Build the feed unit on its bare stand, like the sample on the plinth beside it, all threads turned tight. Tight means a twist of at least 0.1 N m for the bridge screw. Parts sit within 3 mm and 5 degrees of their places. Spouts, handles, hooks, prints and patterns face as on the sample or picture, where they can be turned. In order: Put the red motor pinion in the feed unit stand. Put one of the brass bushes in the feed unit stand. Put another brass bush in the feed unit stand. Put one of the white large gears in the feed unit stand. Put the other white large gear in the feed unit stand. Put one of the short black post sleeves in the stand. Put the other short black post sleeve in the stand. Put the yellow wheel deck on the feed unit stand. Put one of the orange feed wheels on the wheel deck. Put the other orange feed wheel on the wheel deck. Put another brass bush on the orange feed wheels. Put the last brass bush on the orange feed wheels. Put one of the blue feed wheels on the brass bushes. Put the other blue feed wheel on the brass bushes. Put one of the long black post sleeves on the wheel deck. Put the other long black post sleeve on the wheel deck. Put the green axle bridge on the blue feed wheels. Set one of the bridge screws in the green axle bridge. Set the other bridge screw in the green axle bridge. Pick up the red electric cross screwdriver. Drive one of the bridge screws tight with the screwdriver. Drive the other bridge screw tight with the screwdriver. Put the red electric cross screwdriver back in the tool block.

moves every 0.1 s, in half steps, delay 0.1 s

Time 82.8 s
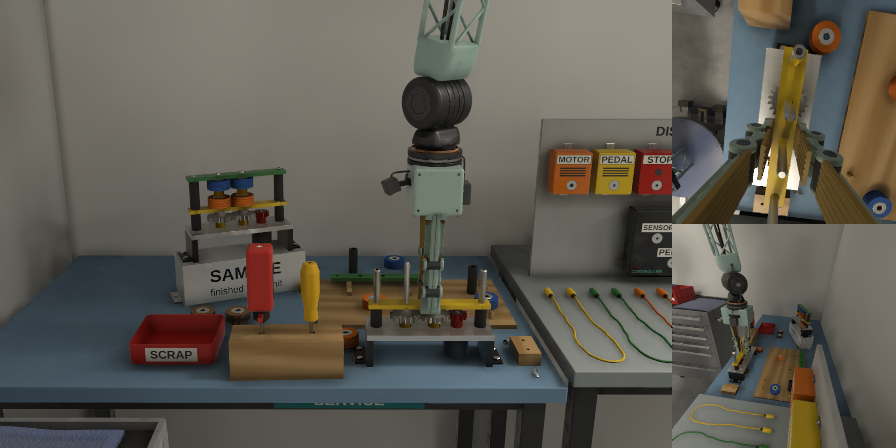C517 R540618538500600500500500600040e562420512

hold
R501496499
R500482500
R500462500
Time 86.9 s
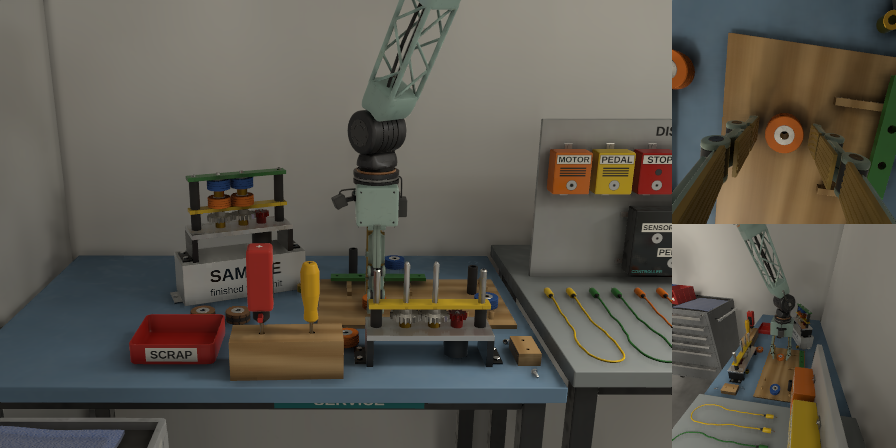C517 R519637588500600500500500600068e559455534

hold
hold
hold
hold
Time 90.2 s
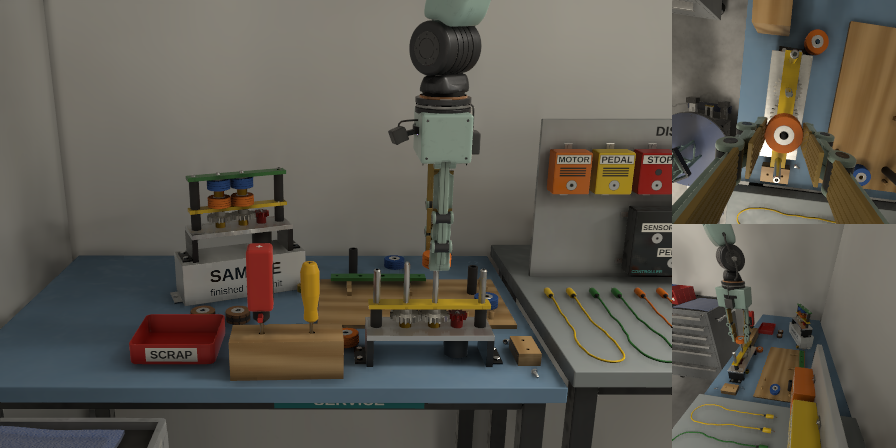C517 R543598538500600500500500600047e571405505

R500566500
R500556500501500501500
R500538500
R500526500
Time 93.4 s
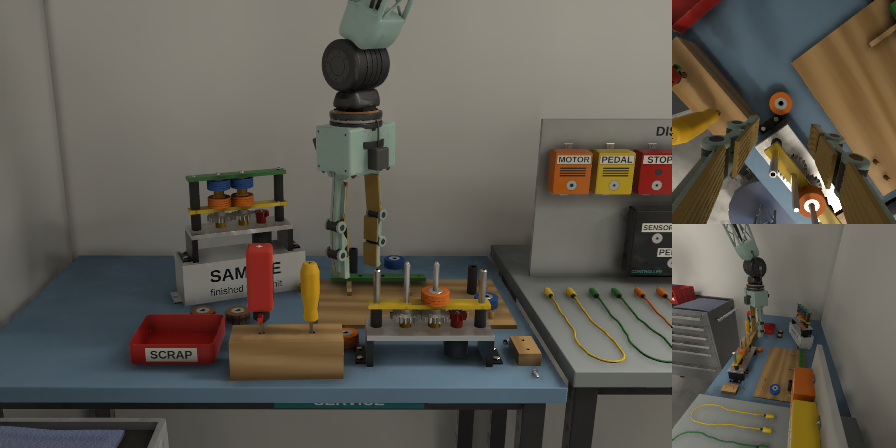C517 R507609549502600499573499569069e551424506

R481598507504512504500
R491580503503504506500
R497556500
R501532501503500503500
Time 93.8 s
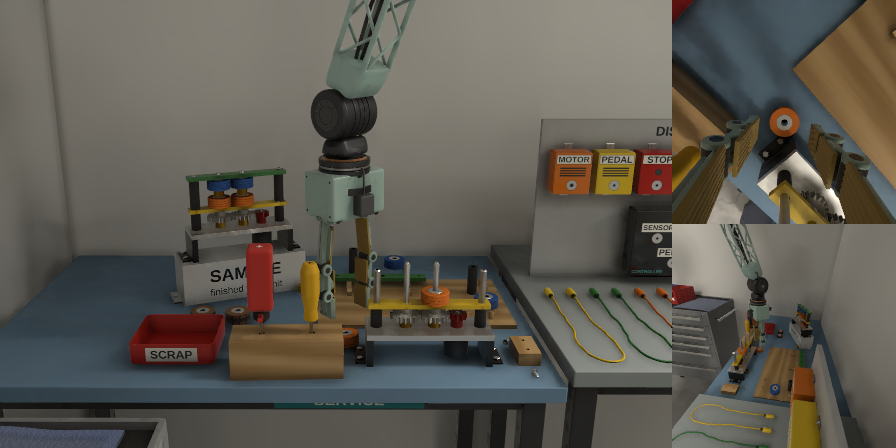C517 R504626550501600499577500564069e545438511

hold
hold
hold
hold
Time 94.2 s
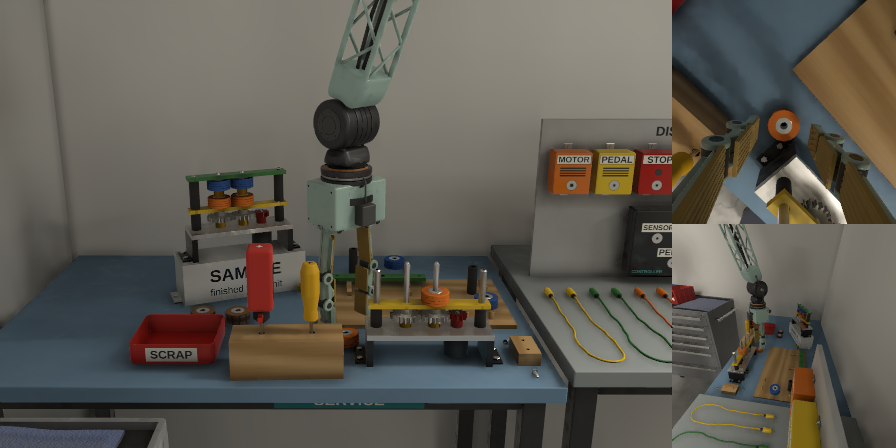C517 R504627550500600501577500564069e545439511

R500516500
R500532500
R499544501
R500544500
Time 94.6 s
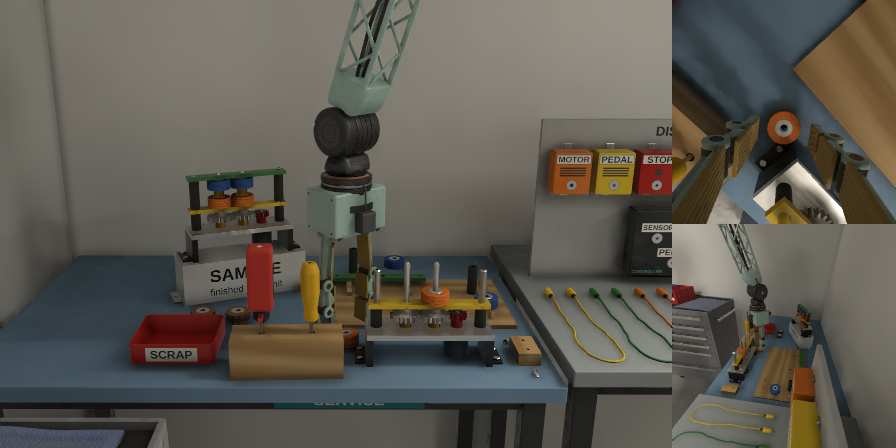C517 R504633550500600500577500564069e543443513

R501538499
R500530500
R500516500
hold
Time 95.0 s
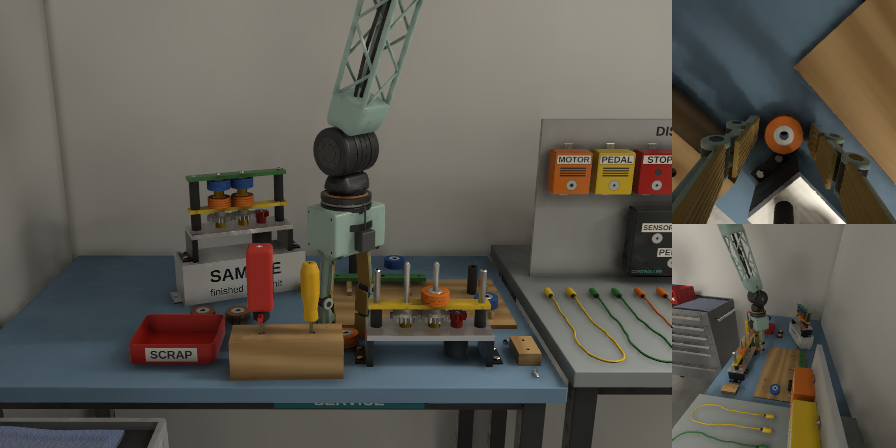C517 R504640550500600500577500564069e541449514

hold
R500498500500500500469
hold
hold
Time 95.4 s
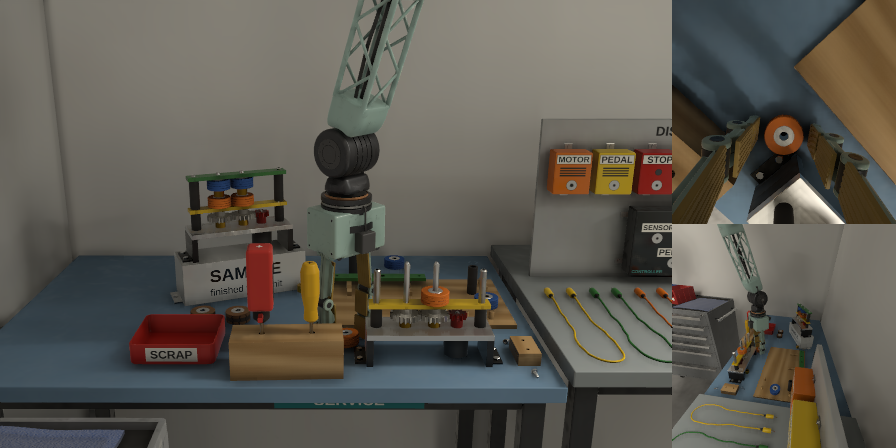C517 R504640550500600500577500564056e542448514

hold
hold
hold
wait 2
R500484500
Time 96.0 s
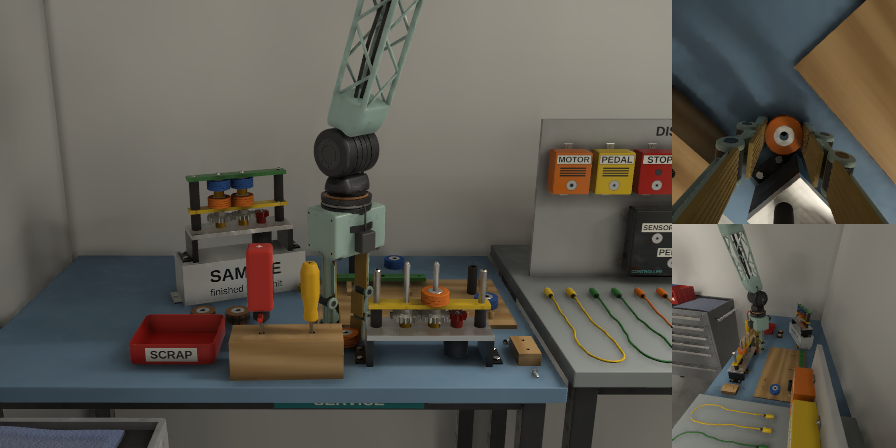C517 R504639550500600500577500564047e542448514

R500462500
R500432500
R500412500
R500398500
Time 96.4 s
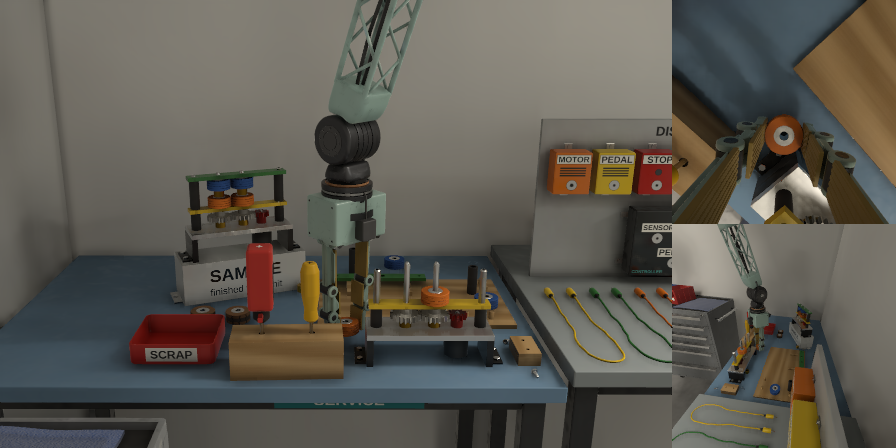C517 R504629550499600501577500564047e545437511

R501396499
R507398496497494497500
R514400492497486497500
R524412488499476499500
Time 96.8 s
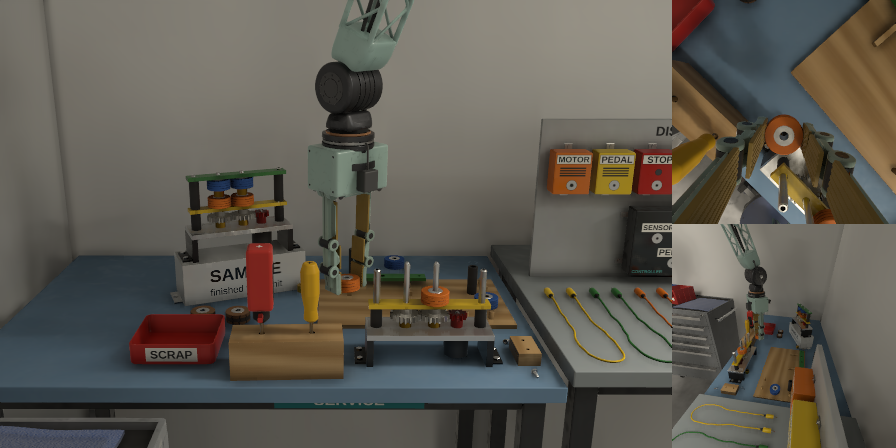C517 R505607549499600501575500567047e553420504

R533428485499468499500
R539450483499466499500
R539466483497466497500
R537478481497466497500
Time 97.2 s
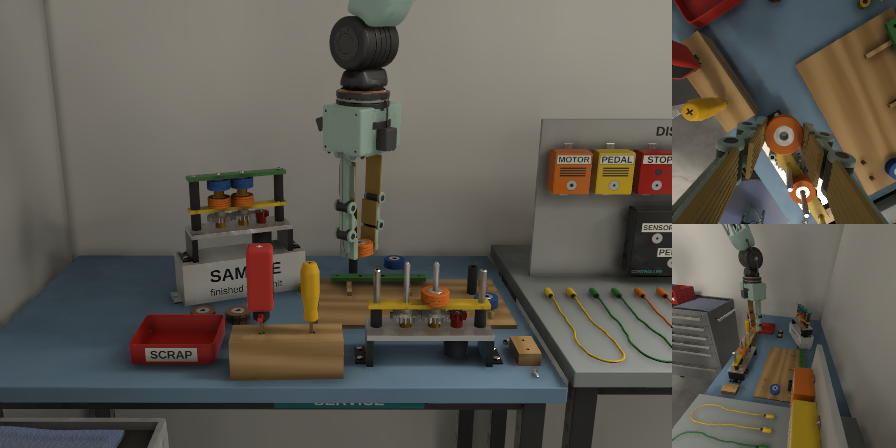C517 R512593546499600501557500582047e561409499

R536484483497466497500
R537492481499464499500
R537496484499464499500
R537500484499466499500
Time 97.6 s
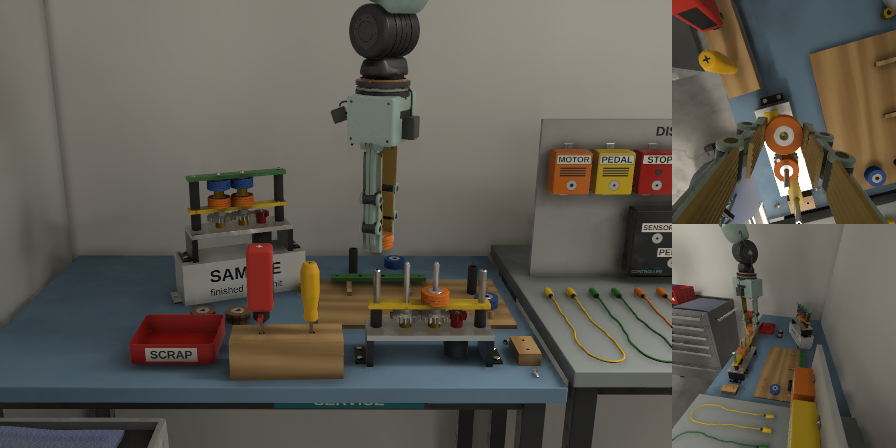C517 R520590542499600501533500594047e565404498

R536504483499466499500
R534510484500468497500
R530510485500472497500
R523510489499480499500
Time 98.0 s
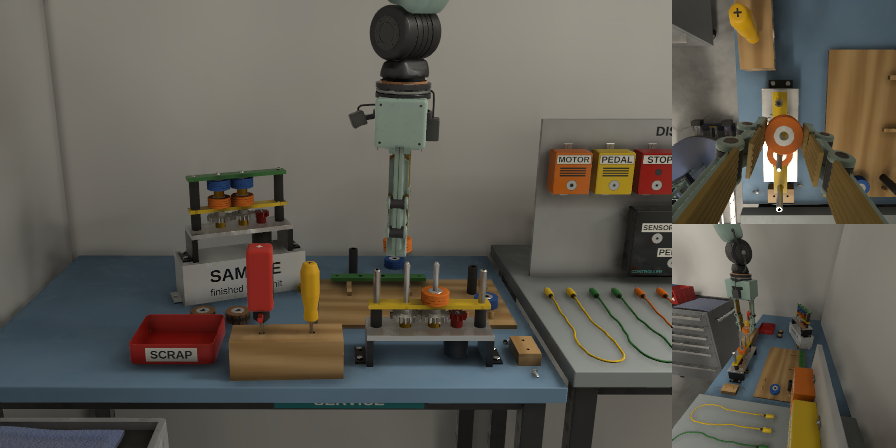C517 R528591538499600501506500600047e567402498

R514510492499488499500
R506506497
hold
hold
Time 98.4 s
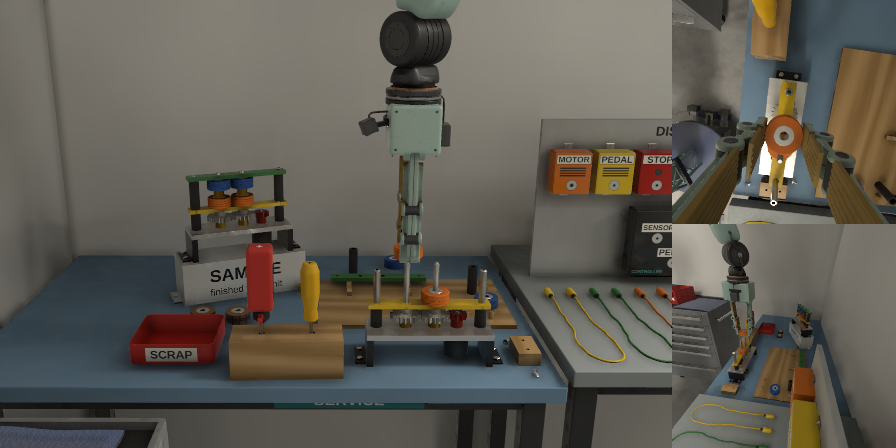C517 R530593537500600500501500600047e567403499

R500508500500498500500
R500516500
R501522501
R500528500
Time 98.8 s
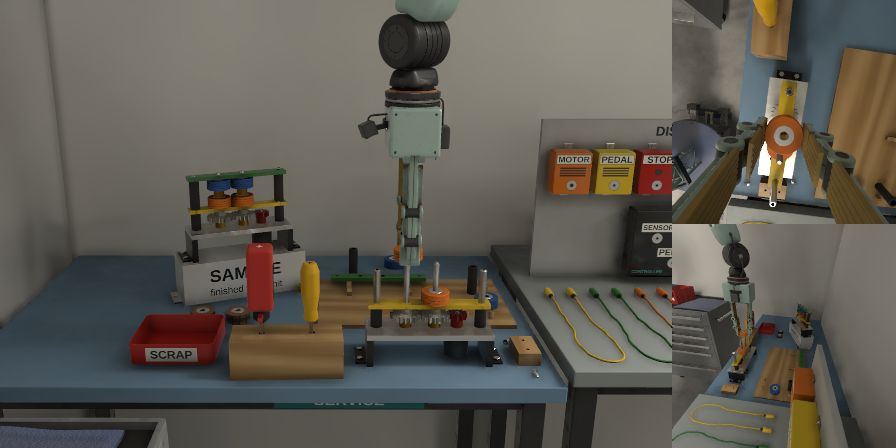C517 R530595538500600500500500600047e566405500

R501548499
R503566500
R503566500
R503554500
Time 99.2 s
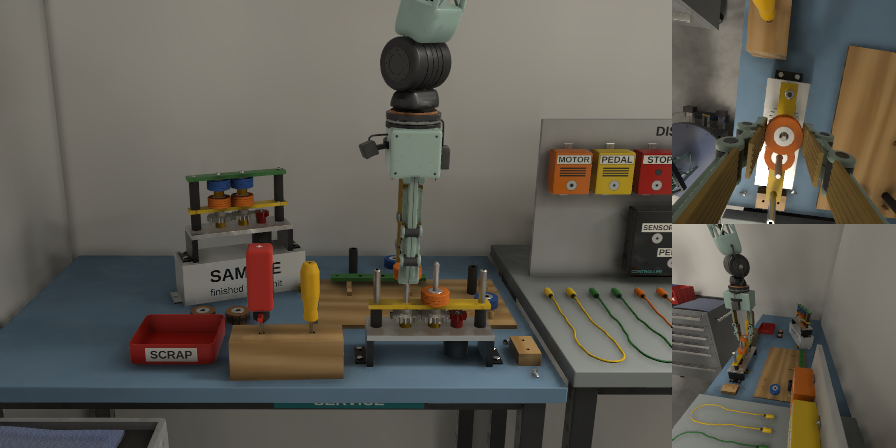C517 R530606538499600500500500600047e562413505

R503538500
R501524499
R501512499
hold
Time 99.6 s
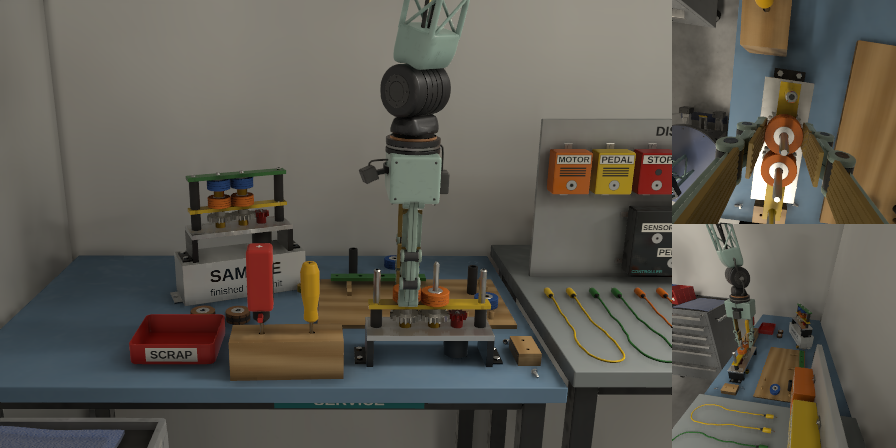C517 R530613538500600500500500600047e559418508

hold
hold
R501500501500500500514
hold
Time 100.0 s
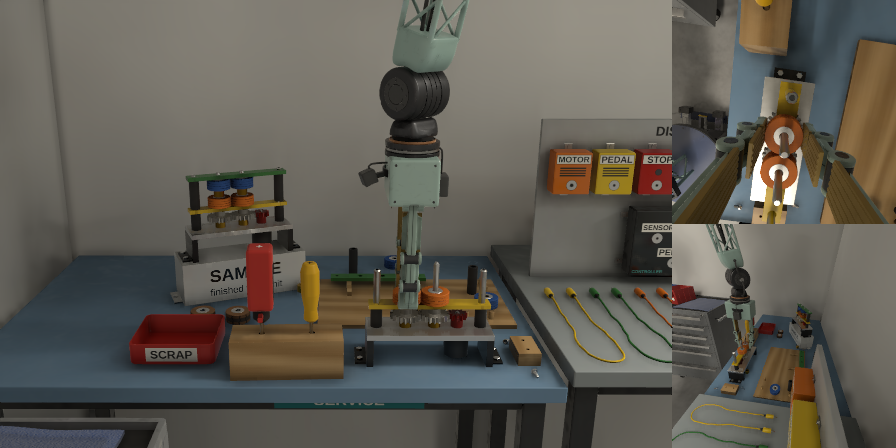C517 R530614538499600500500500600047e559418508

hold
hold
hold
hold
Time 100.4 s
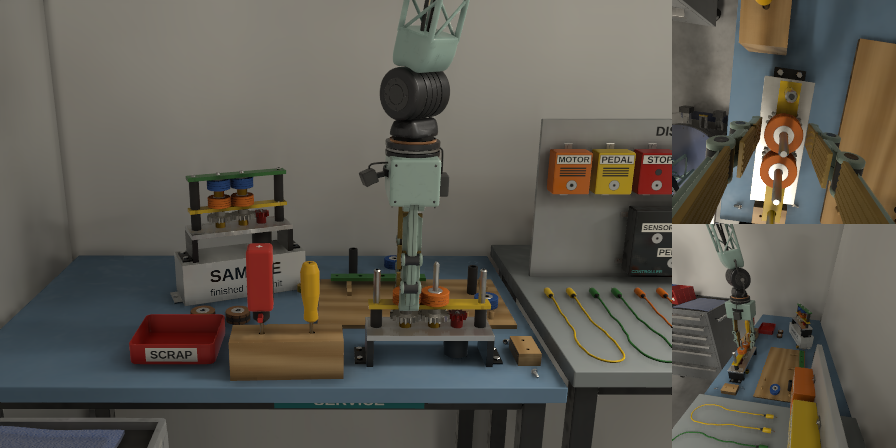C517 R531614538499600500500500600061e559418508

R500488500
R500470500
R500442500
R500414500
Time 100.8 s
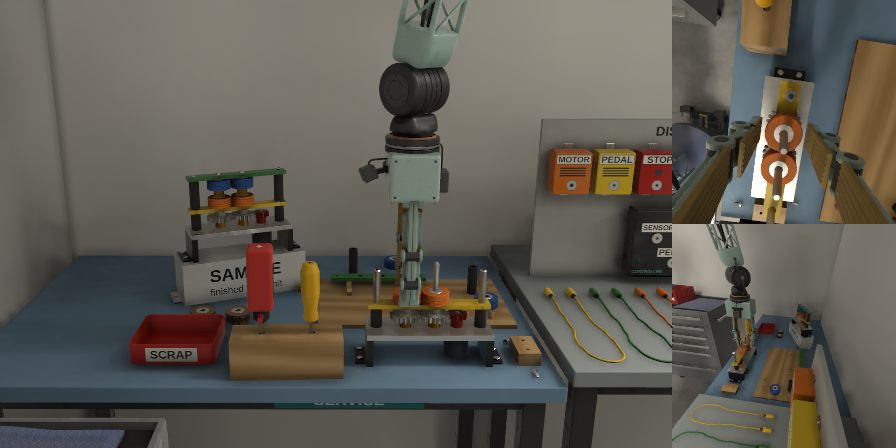C517 R531609538499600500500500600061e562413505

R494410508499506499471
R481428526499514501500
R466468549499524501500
R457502565498532504500
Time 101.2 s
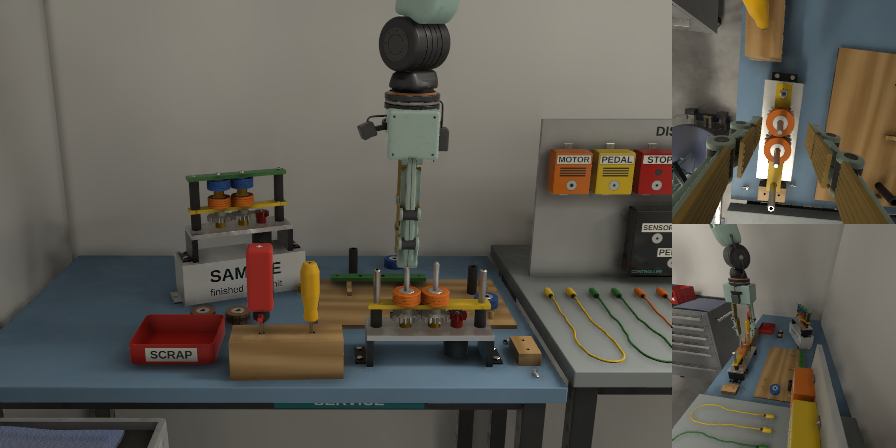C517 R528592542498600501507499600051e567404501

R450526575500536506500
R450536578501538507500
R451538576504538507500
R450540578505538509500
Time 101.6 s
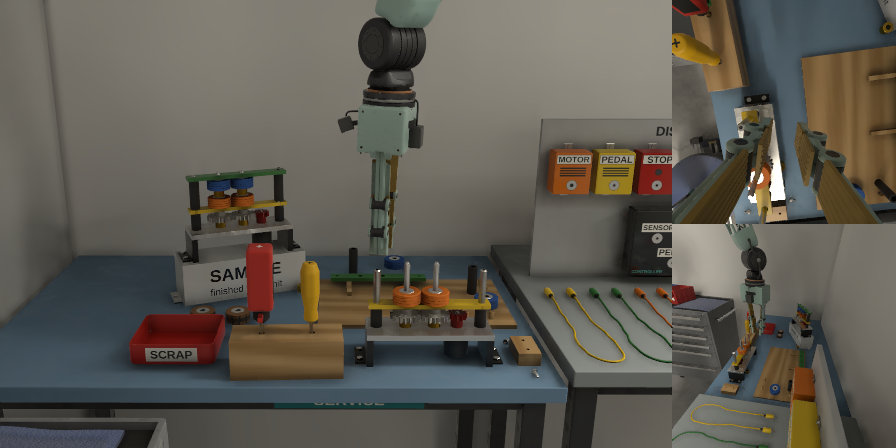C517 R517597557496600500533501594032e564415509

R448542576508538509500
R450542575508538509500
R450542575508536509500
R450544578508538509500
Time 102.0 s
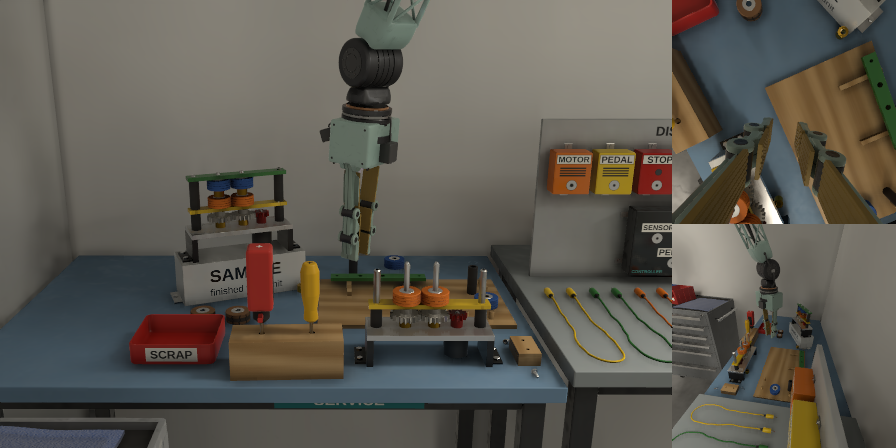C517 R505607575492600505561501579032e559429517

R448548576510538507500
R450546575510538507500
R451548576510538507500
R450550578510536507500
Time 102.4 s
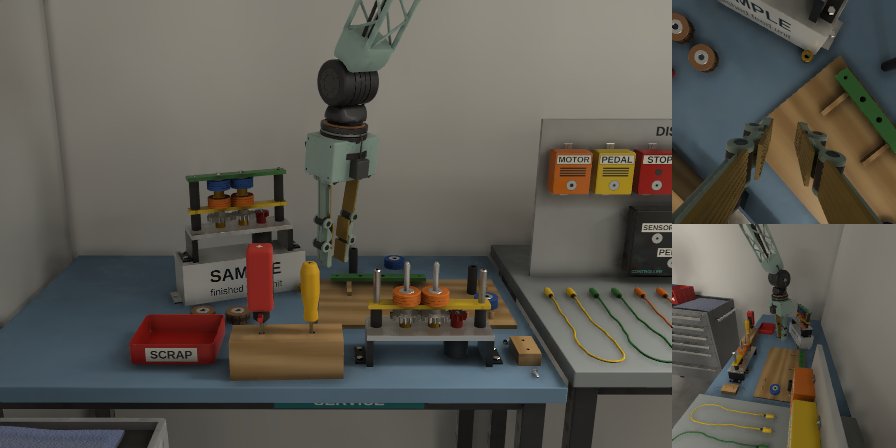C517 R496615590492599510579500562032e553445523

R451550574511536506500
R454550571510534505500
R463542557510528505500
R475534540510520505500
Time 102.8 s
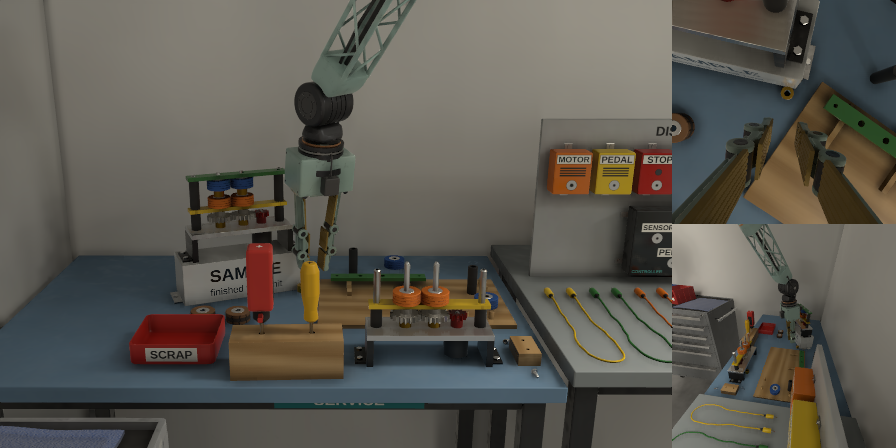C517 R486625605494599515592500540032e548463528

R485520522508510503500
hold
hold
R500502500
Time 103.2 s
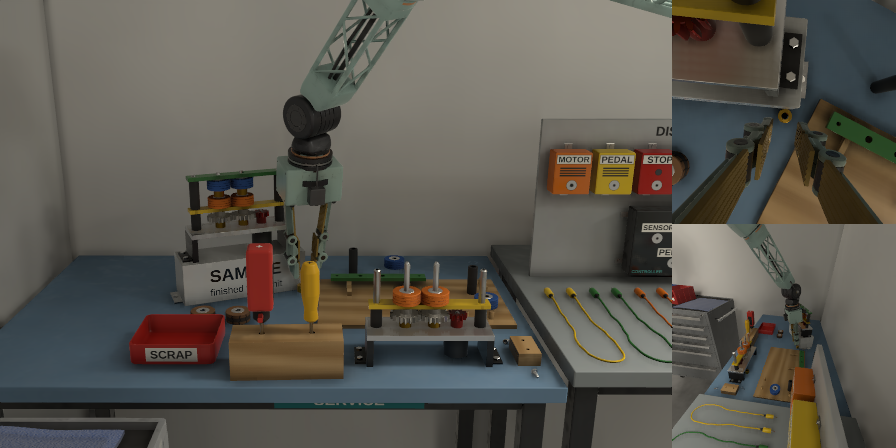C517 R483629609494598519594500533032e547466528

hold
R499510501
R497522503
R496536507
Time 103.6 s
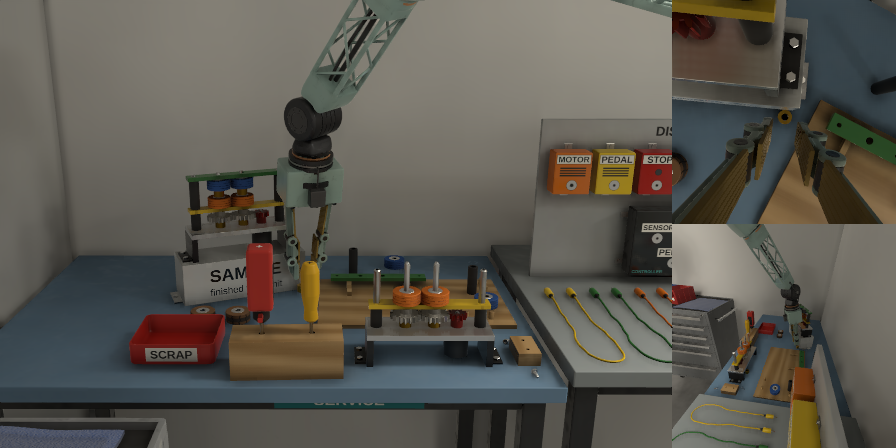C517 R483630609493598519594500533032e546468528

R495540513501502501500
R497536511
R498530507
R498520504
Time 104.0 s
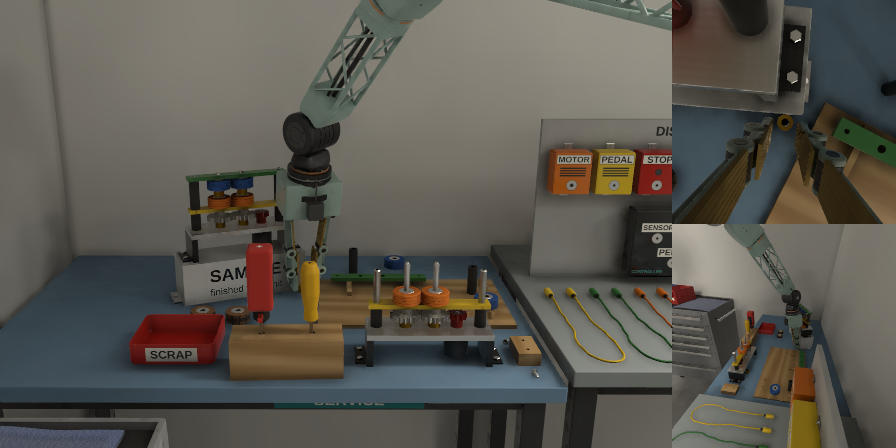C517 R482639612493598520595500532032e545476530

hold
hold
R500502500500500500479
hold
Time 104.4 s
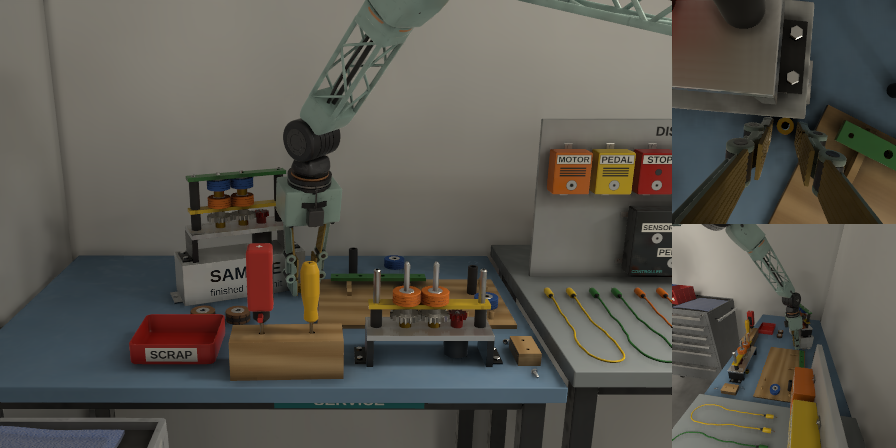C517 R482640612493598520595500533032e545476530

hold
hold
hold
hold
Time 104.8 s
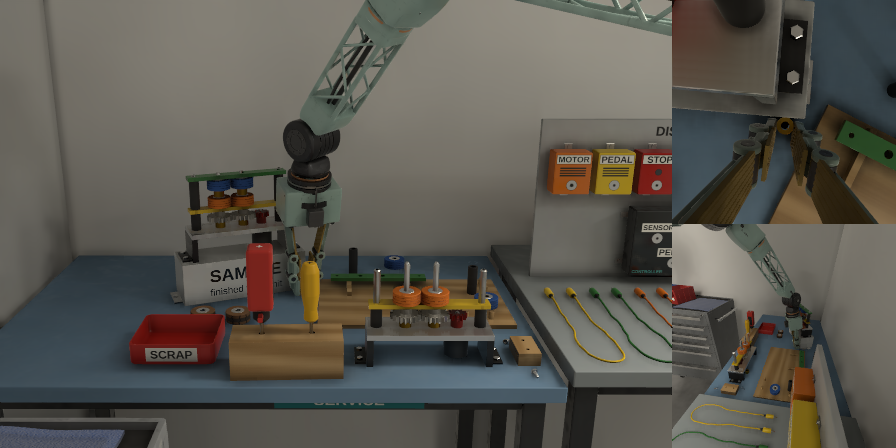C517 R482640612493598520595500532020e545476530

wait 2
R500482497
R500464494
R502448493
R502440493
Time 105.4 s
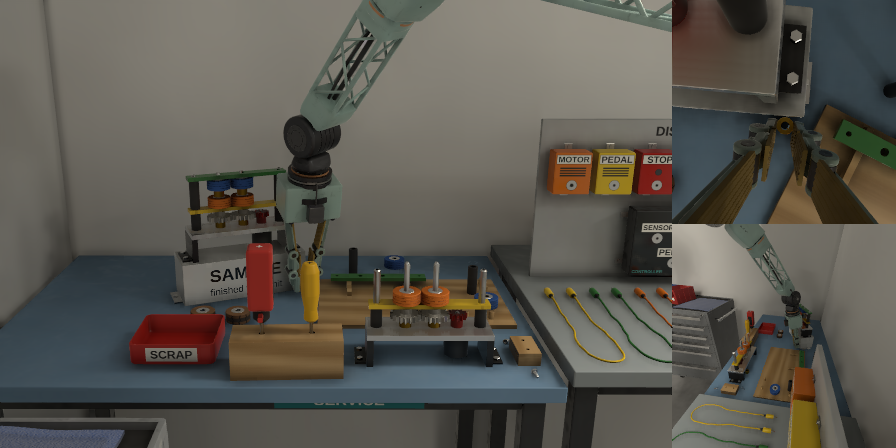C517 R482635611493598520595500533020e546470529

R502424496
R502408496499498499500
R516408482499490499500
R534418463499482499500
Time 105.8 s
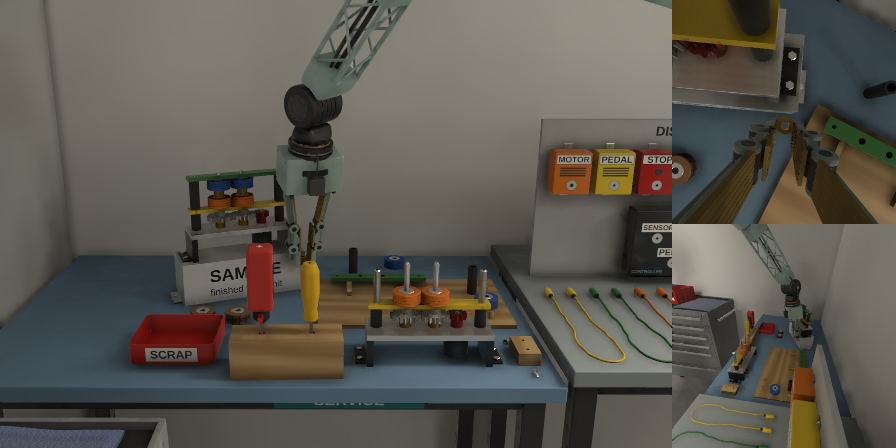C517 R483618609492598521594500534020e549454525

R551434443499474499500
R563452430497466497500
R567464423494462497500
R570466423494462497500
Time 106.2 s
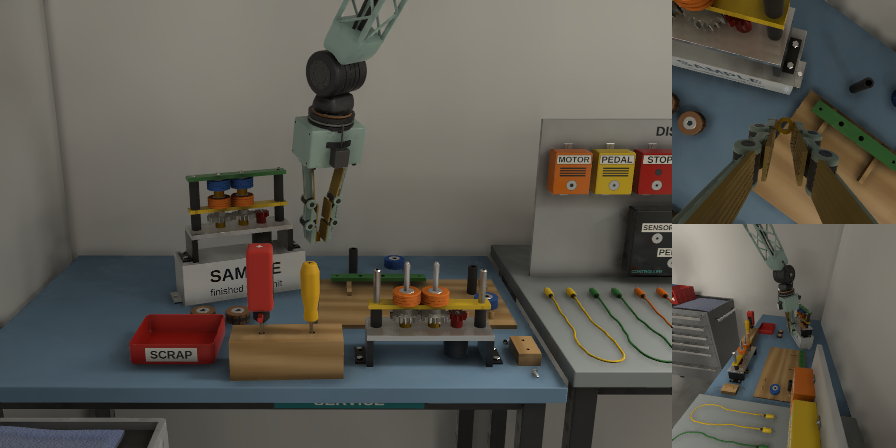C517 R496604594487597520582500557020e558432519

R569470424494462497500
R570474423494462497500
R570476423496462496500
R569478424496462496500
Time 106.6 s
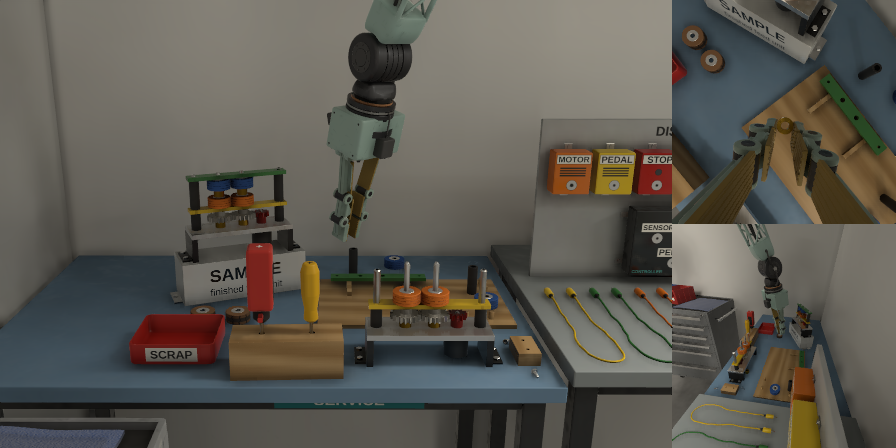C517 R509598580483597516566499575020e567417514

R566480424494464497500
R564482425494464497500
R563484427494464497500
R561484428494464497500
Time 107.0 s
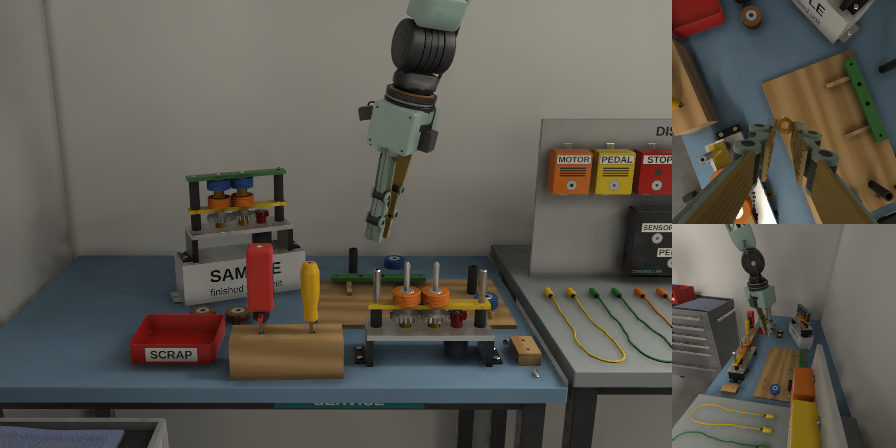C517 R523593564480597511543498590020e575406509

R561488431494466497500
R560492432496466498500
R560496432496466498500
R560500432496466498500
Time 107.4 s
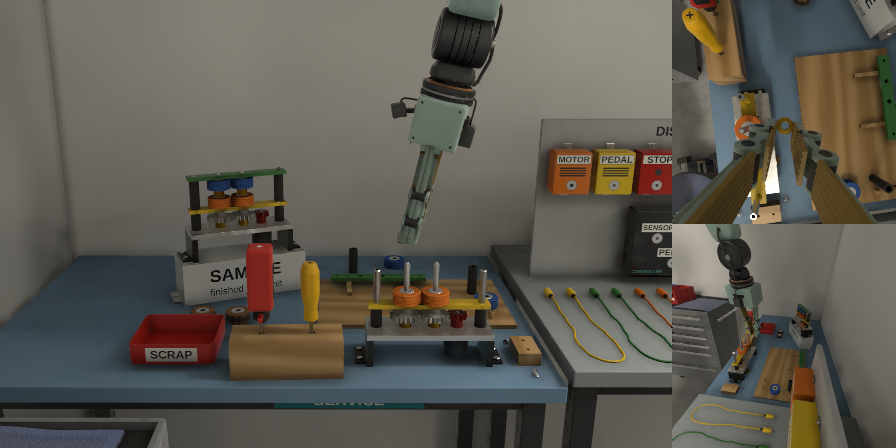C517 R536590549479598505519499598020e583398506

R551510441497472497500
R535518459499480499500
R519520476496488498500
hold
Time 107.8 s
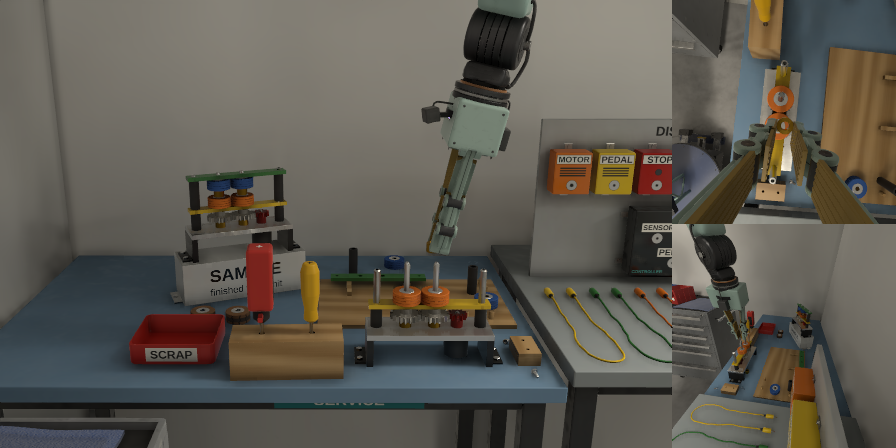C517 R546592538479598501501499600020e585397507

R503506497
hold
hold
R500506500503500500500
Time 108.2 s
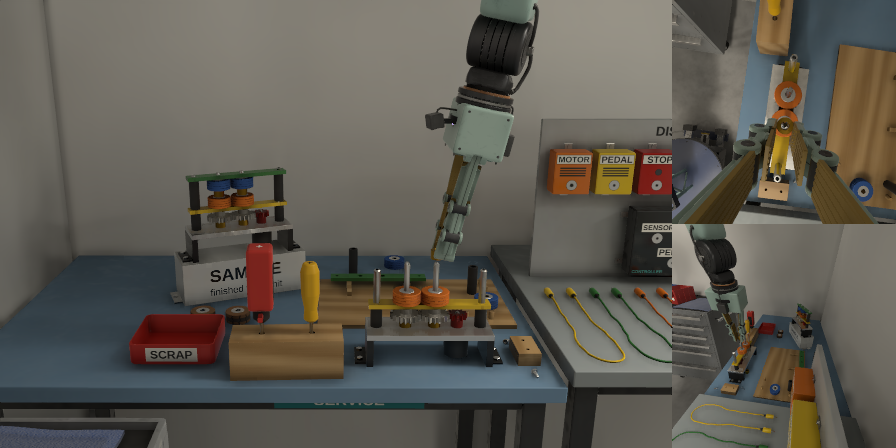C517 R546593537479598499500501600020e585398507

R500514500
R499518501
R500520500
R500530500
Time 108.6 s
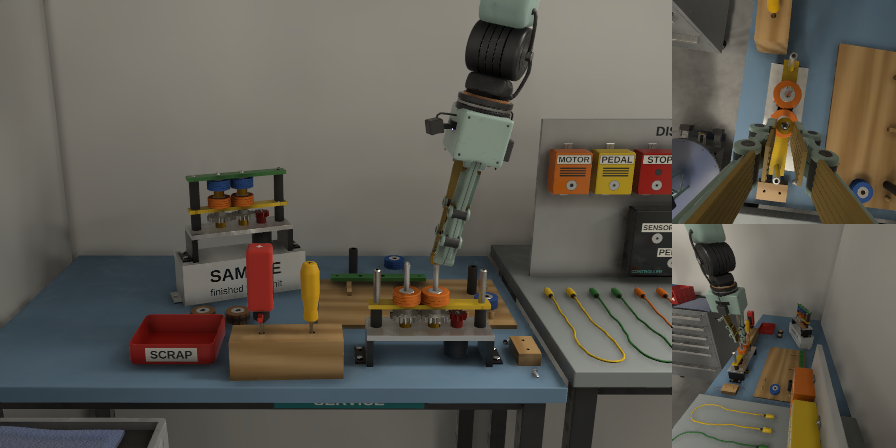C517 R546597537479598501500499600020e583401509

R500540500500502500500
R499542501
R500538500
R500528500
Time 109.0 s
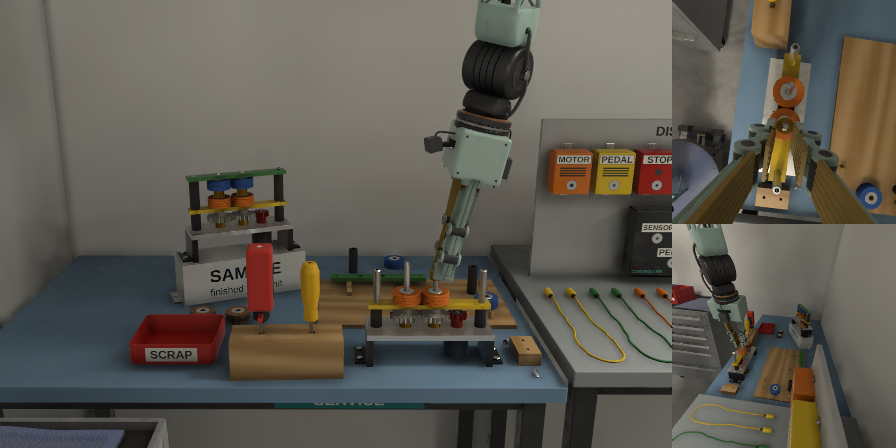C517 R546604537479598500501500600020e580408514

R499520501
R500510500
hold
hold
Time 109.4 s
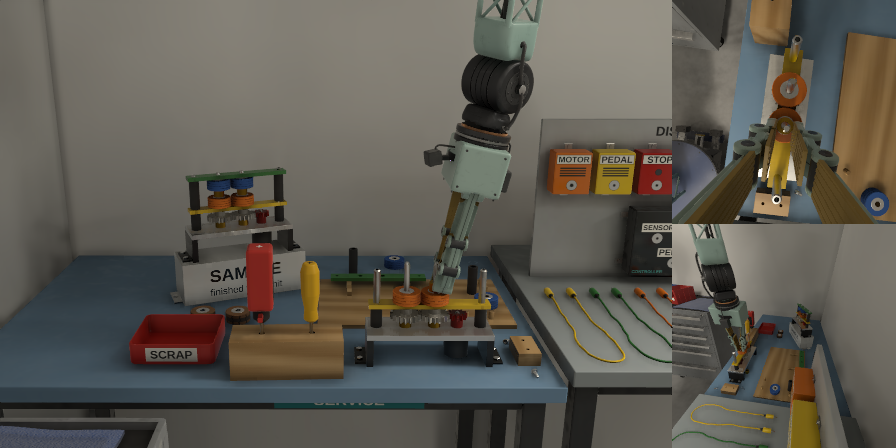C517 R546608537479598501501499600020e579410516

R500502500500500500513
hold
hold
hold
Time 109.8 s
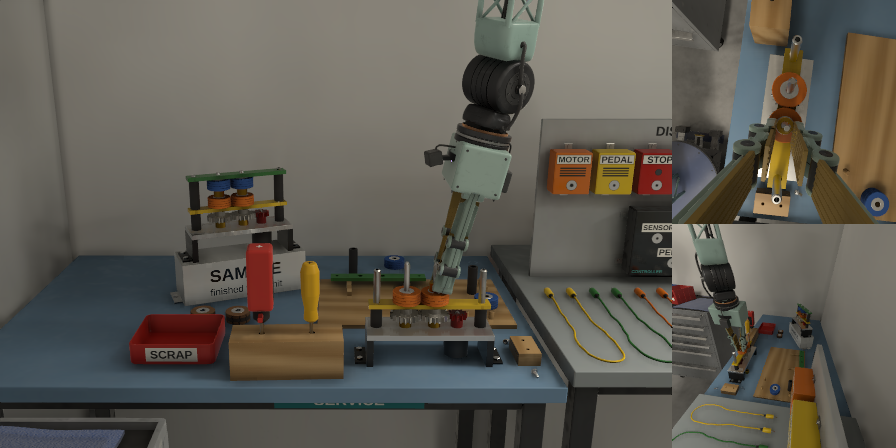C517 R546608537479598501501499600034e579410516

R500498500
R500482500
R500462500
R500444500
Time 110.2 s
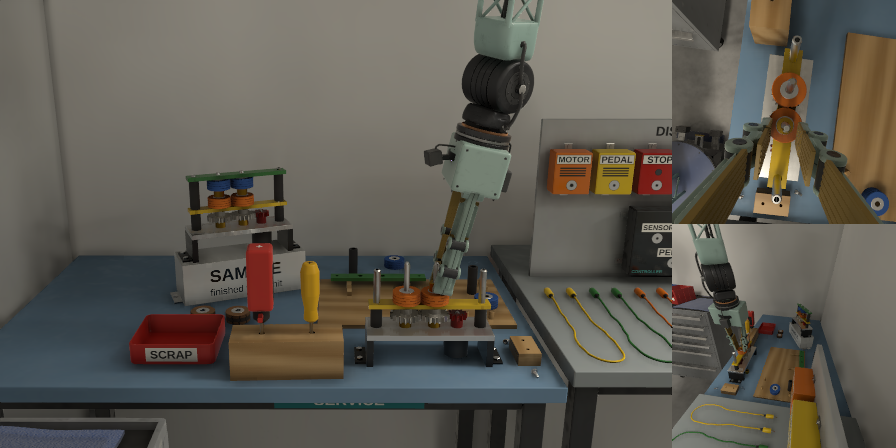C517 R546606538479598501501499600034e580407514

R501438501
R501436501500502497500
R503452500499510496500
R503474503497516494500
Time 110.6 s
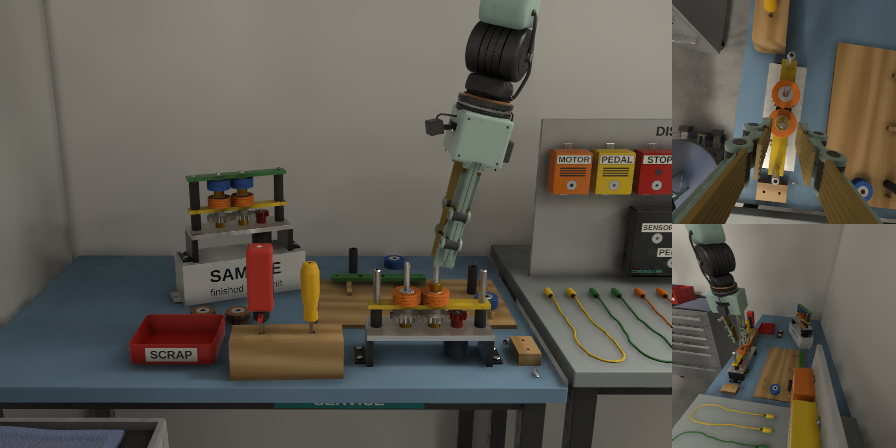C517 R546592538480598502502499600034e585396505

R503486509497518491500
R504488510497520491500
R504492510499522493500
R505500511500524492500
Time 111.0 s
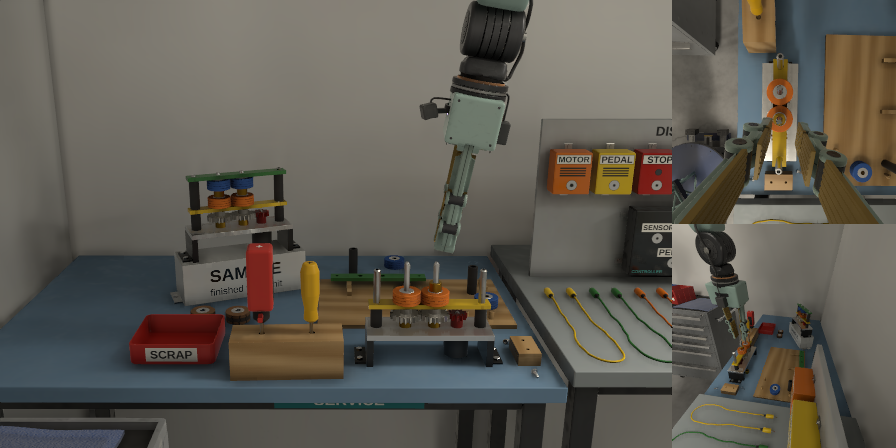C517 R547588540485599502517500599034e585395503

R504504513499524490496
R504506513497528489500
R505508514496530490500
R505512514496532490500
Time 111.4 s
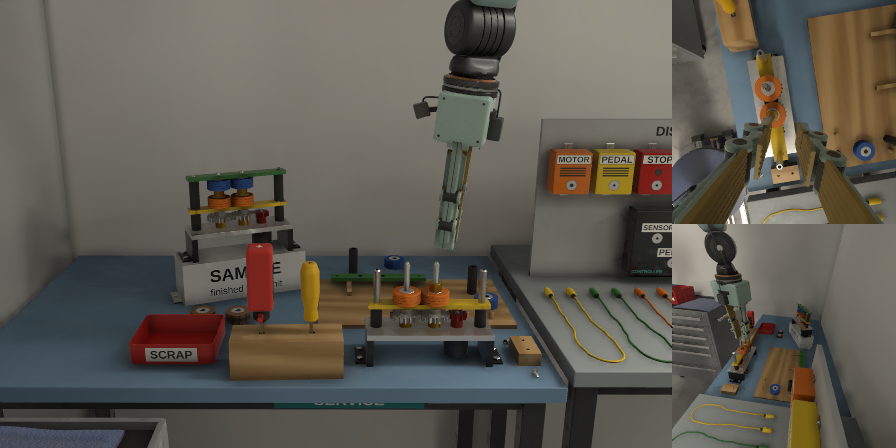C517 R548589542492600503535500594030e582396503

R507514516496534487500
R508518517496536487500
R507520516495536489500
R507522516493534490500
